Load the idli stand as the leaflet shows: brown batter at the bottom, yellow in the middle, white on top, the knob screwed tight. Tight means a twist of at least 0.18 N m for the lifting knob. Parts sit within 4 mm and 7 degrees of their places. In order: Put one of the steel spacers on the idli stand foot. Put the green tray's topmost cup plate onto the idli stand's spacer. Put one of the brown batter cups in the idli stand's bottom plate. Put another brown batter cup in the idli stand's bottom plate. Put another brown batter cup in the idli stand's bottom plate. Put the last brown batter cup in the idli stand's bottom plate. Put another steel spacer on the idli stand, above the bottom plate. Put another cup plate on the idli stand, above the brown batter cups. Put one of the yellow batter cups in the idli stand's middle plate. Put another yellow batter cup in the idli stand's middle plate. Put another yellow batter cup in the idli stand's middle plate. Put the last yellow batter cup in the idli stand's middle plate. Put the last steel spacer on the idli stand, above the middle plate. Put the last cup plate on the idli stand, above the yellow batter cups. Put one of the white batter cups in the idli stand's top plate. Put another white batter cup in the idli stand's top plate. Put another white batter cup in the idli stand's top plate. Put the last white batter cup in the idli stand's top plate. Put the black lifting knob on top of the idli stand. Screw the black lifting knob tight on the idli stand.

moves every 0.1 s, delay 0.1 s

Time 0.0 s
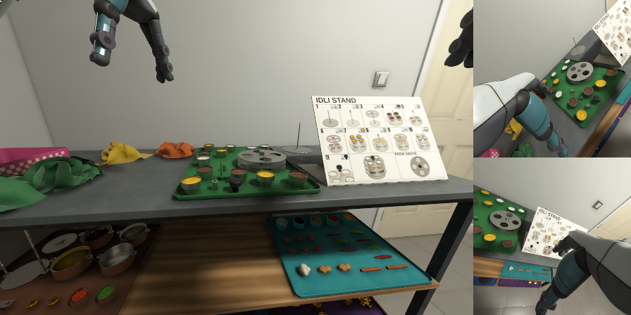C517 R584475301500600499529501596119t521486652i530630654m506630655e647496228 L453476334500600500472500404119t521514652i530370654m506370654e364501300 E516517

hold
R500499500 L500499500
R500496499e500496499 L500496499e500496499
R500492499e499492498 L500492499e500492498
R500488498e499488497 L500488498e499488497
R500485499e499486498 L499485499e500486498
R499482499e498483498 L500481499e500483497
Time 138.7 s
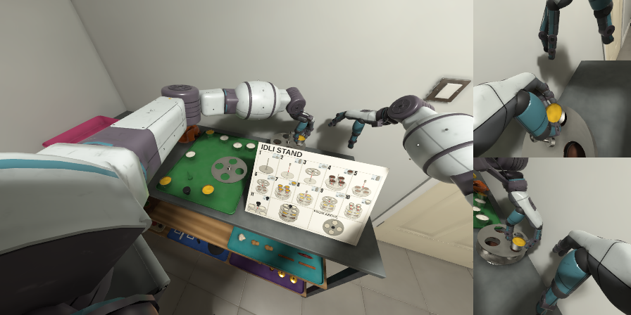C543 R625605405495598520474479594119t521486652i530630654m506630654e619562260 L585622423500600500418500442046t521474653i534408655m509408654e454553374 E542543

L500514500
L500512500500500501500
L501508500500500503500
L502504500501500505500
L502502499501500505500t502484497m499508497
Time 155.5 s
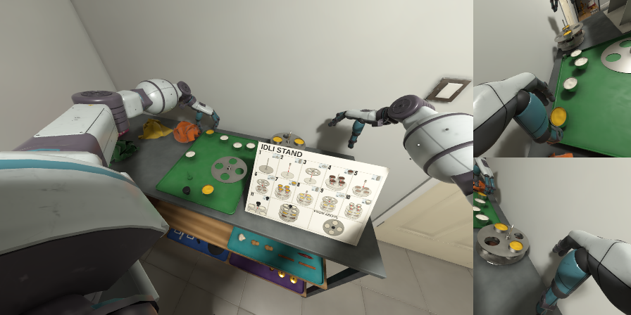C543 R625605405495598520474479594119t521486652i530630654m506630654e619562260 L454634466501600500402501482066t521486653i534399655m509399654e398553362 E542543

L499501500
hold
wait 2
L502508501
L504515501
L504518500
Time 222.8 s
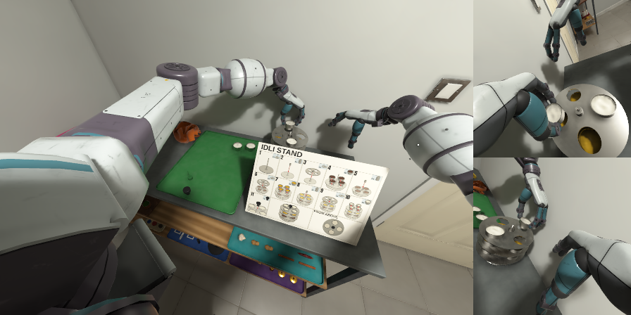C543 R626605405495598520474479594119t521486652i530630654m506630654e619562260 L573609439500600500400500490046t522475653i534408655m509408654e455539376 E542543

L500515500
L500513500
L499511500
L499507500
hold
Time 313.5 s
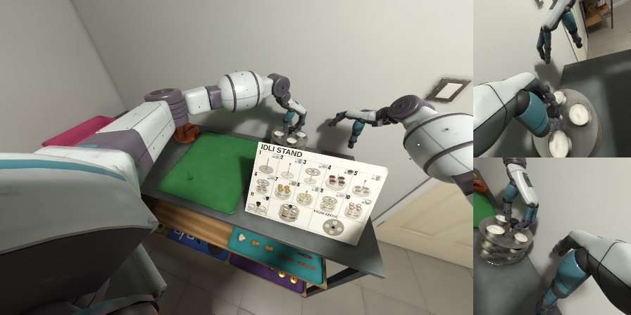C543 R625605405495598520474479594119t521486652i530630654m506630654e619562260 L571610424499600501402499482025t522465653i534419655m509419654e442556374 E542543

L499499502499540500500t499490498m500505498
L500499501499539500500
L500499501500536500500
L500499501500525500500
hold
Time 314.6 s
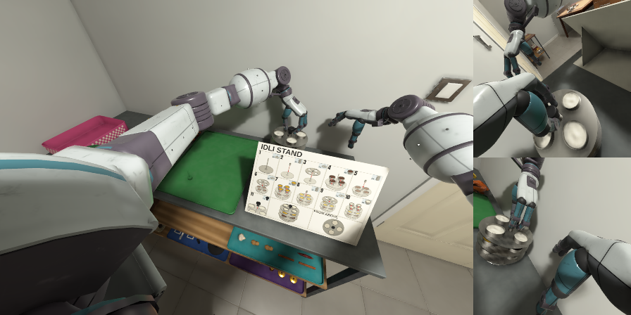C543 R625605405495598520474479594119t521486652i530630654m506630654e619562260 L570610425500600500413500549026t522465653i534418655m509418654e463558373 E542543

hold
Lt500501500i500499500m500499500
L500499500t500501500
Lt500504500i500497500m500496500
Lt500506500i499493499m500493499
Li499494499
Li499497500m500498500
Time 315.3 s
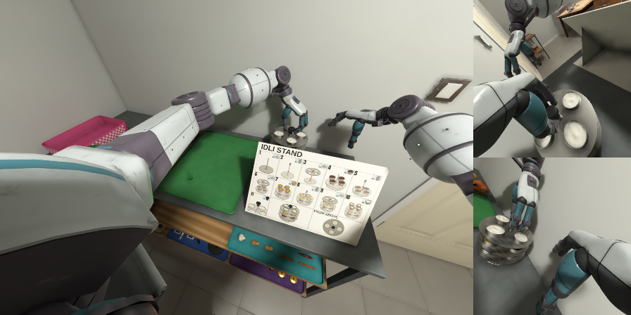C543 R625605405495598520474479594119t521486652i530630654m506630654e619562260 L570610425500600500413500549038t522470653i534412655m509412654e463558373 E542543

L500500500500496500500
L500500500500485500500t500501500i500501500
L499500500500472500500
L498500500500464500500
L499500499500460499500
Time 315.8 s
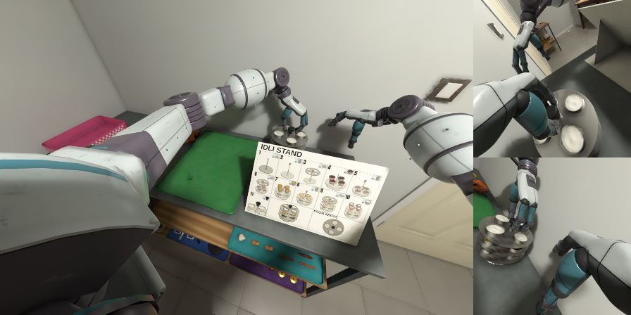C543 R625605405494598520474479594119t521486652i530630654m506630654e619562260 L570610425499600500403499526041t521472653i534411654m509411654e456559373 E542543

L500499499500460499500e464492500
L500500499501461499500
L501499500501462499500e480496499
L501500499501462499500
L500500499500462499500
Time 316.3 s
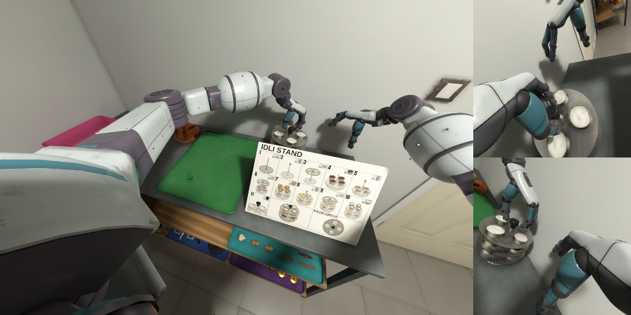C543 R625605405495598520474479594119t521486652i530630654m506630654e619562260 L570610425499600500406499466041t521473653i534411654m509411654e441556374 E542543

L500499500501461499500
L501500500501459500500
L502501499501455501500
L502500499500451501500e533501501
L502500500501448501500
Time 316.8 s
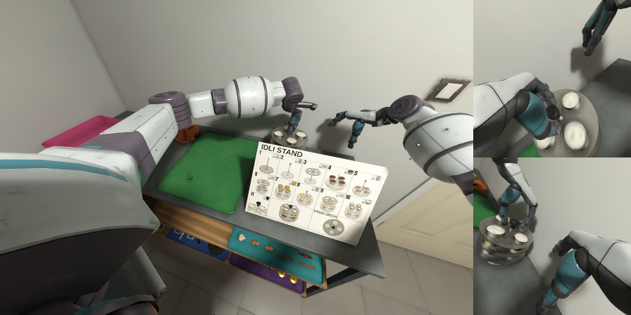C543 R625605405495598520474479594119t521486652i530630654m506630654e619562260 L571610425500600499458499409041t521473653i534411654m509411654e444558373 E542543

L501499501501446501500
L501501499500445502500e559505496
L501500500500448502500
L502499499501456503500
L501500499501468503500
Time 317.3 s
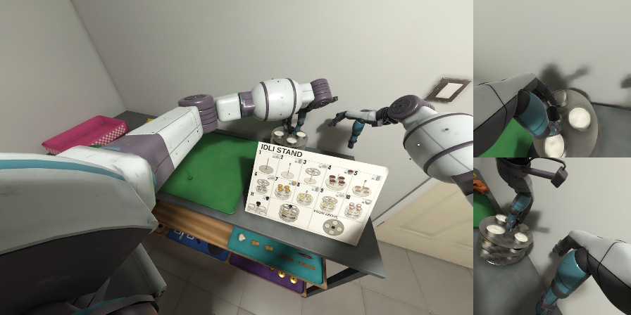C543 R625605405495598520474479594119t521486652i530630654m506630654e619562260 L571610425502600499545498410041t521473653i534411654m509411654e467560372 E542543

L500500499500484502500
L499500500
hold
hold
Lt500499500i500501500m500501500
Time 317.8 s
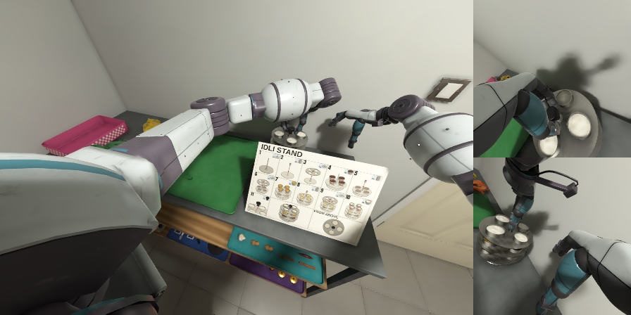C543 R625605405495598520474479594119t521486652i530630654m506630654e619562260 L571610424500600500562500421041t521473653i534411654m509411654e478561370 E542543

Lt500495500i500504500m500505500
Lt500492500i500508500m500508500
Lt500490500i500510500m500510500
Lt500499500i499500500m500500499
Lt500496498i499498499m500499499
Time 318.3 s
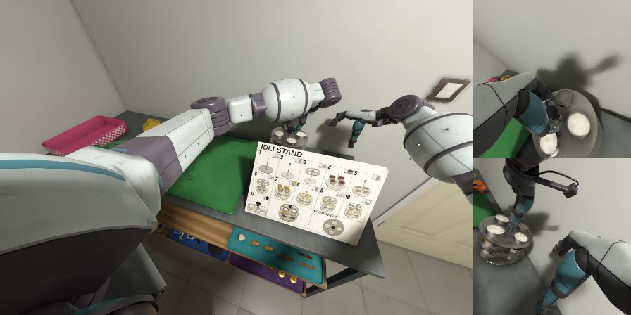C543 R625605405495598520474479594119t521486652i530630654m506630654e619562260 L571610424500600500562500421027t521467654i534419655m509419655e478561370 E542543

Lt501491497i499500499m500500498
Li500503499m500502499
Lt501490498i500504500m500504500
Lt501490498m500503500
L499499501500501500500
L499500501500511500500t501489498i500504499m500503499e487495504
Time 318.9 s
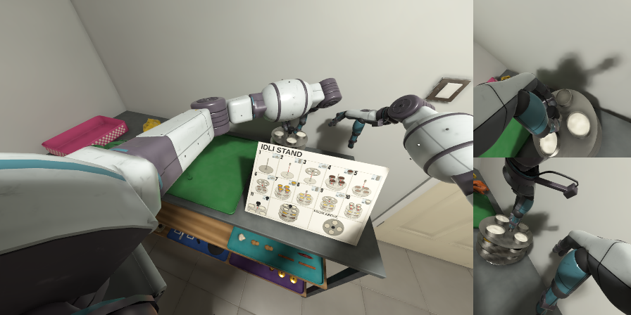C543 R625605405495598520474479594119t521486652i530630654m506630654e619562260 L571610424500600500562500421026t522466653i533418654m509419654e478561370 E542543

L499500501500524500500m500504499
L498499502500539500500i500505499
L498500502500549499500e445495508
L498500502500554499500i499504499
L498500501500555498500e443494503
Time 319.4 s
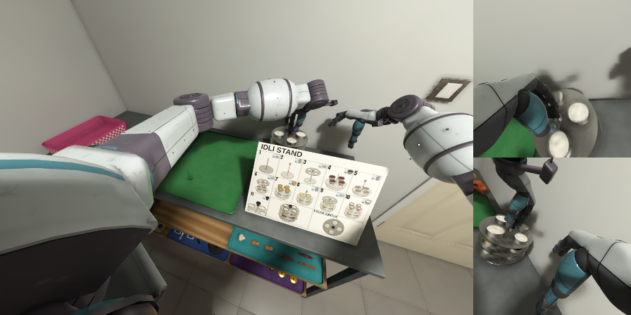C543 R625605405495598520474479594119t521486652i530630654m506630654e619562260 L571610424499600500519500402026t522466653i534419654m509420654e463559373 E542543

L498500501500554498500
L498499501500551498500e460490501
L499500501499547498500
L499499502499542498500e480493500
L499499502499539498500
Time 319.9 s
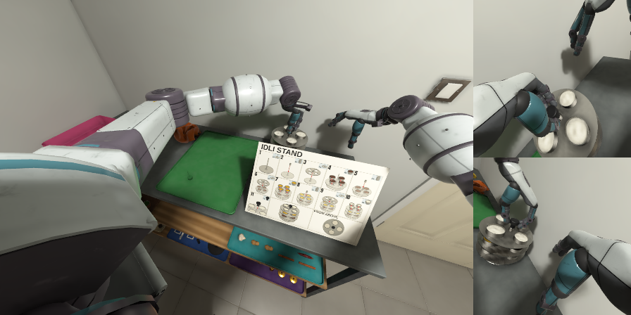C543 R625605405495598520474479594119t521486652i530630654m506630654e619562260 L571610424498600500430499428025t523465653i533418654m509420654e443555374 E542543

L499499501500538498500
L499499501500538499500
L500499502499537499500
L500499501499538499500t498491498i499506499
L500499501499540499500
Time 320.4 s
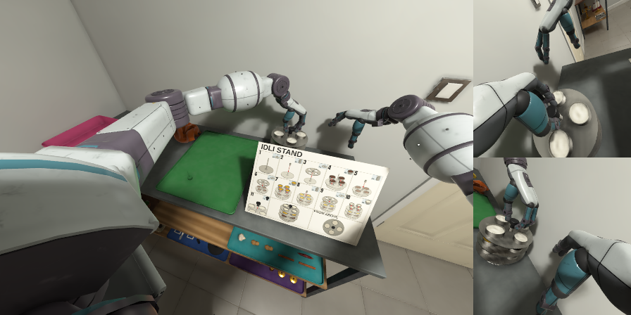C543 R625605405495598520474479594119t521486652i530630654m506630654e619562260 L571610425499600500401499485025t523465653i533417654m509419654e442556374 E542543

L500499501500541500500e537502500
L500499501500538500500
L500499501500533500500
L500499500499521500500
hold
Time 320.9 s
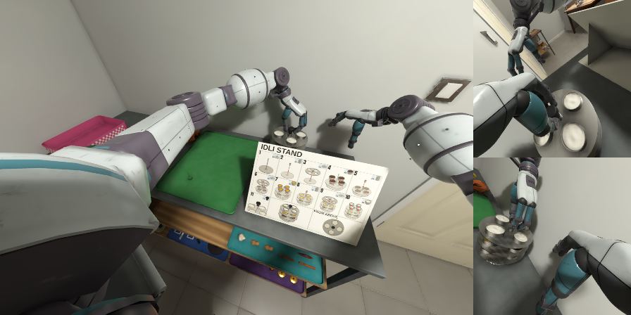C543 R625605405495598520474479594119t521486652i530630654m506630654e619562260 L570610425501600500411500546025t522464653i533417655m509419654e459558373 E542543

L499499500500502501500
hold
hold
Lt499495499i500503499m500502499
Lt501500500i500499500m500501500
Lt500501500m500499500
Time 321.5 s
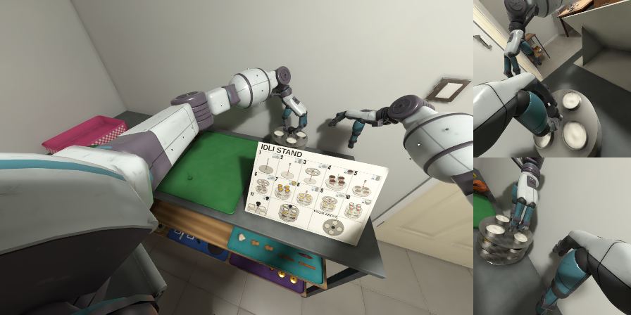C543 R625605405495598520474479594119t521486652i530630654m506630654e619562260 L570610425500600500413500549027t522465653i533416655m509418654e462558373 E542543

hold
Lt500501500i500499500m500499500
Lt500501500m500499500
Lt500505500i500495500m500495500
L500500500t499506500m500493500
Li500497500
Lm500498500
Lt500502500
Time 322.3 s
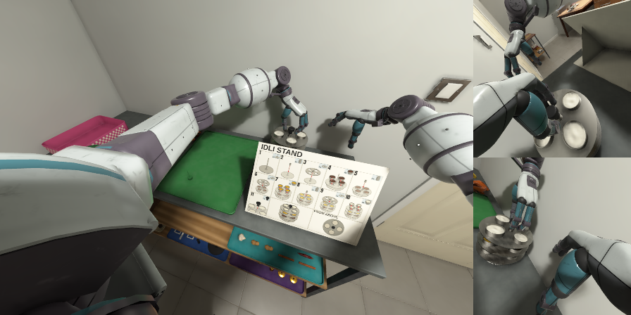C543 R625605405495598520474479594119t521486652i530630654m506630654e619562260 L570610425500600500413500549040t522472653i533411655m509410655e463558373 E542543

Lt500501500m500501500
L500500500500493500500
L500500500500481500500
L499500500500470500500e462499502
L498500500500463500500
L499499499500460499500
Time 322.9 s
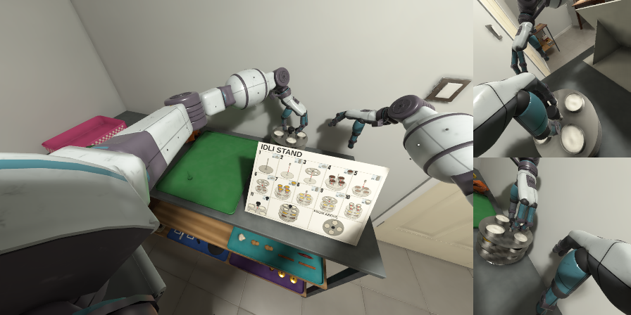C543 R625605405494598520474479594119t521486652i530630654m506630654e619562260 L571610425499600500404499529041t521472653i533411655m509411655e455558373 E542543

L500500498500460499500
L500500499500462499500
L500500499500463499500
L500500499501463499500
L501500499501462499500
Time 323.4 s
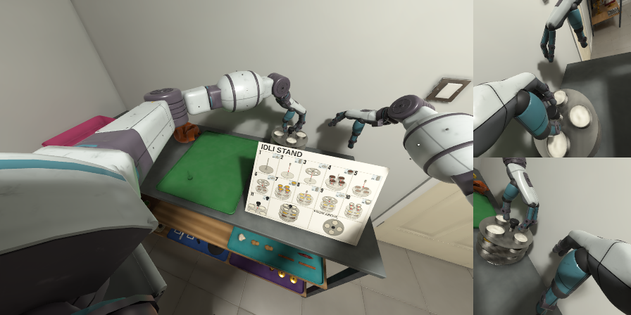C543 R625605405495598520474479594119t521486652i530630654m506630654e619562260 L570610425499600499407499463041t521472653i533411655m509411654e441555374 E542543

L501500500501461500500
L501501499501458500500
L501500499501455500500
L501500500501451501500e534502501
L501499501500447501500
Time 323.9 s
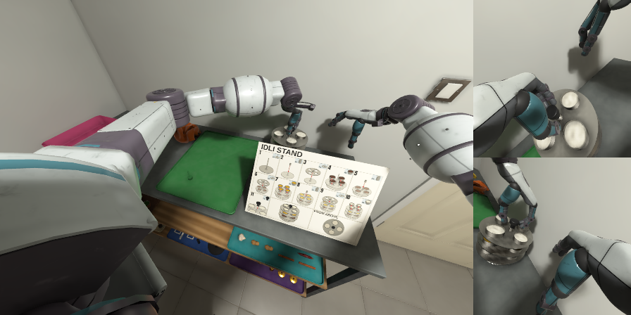C543 R625605405495598520474479594119t521486652i530630654m506630654e619562260 L570610424501600499453500412041t521472653i533411655m509411654e444556374 E542543

L502500500500445502500
L502500499500444502500e561504495
L502500499501449502500
L501499500501458503500
L500501499501472503500
